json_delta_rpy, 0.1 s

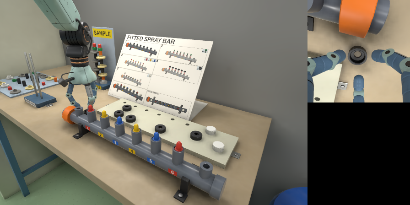R 485 284 42, -1 0 -100, 25 97 0, 46, tips 0 -31 147, 27 15 147, -27 15 146. Base. Camera 118 -289 353, 73 52 -43, 58 -81 1

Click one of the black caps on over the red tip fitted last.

{"arm": {"position": {"x": -0.3, "y": -1.5, "z": -7.0}}}
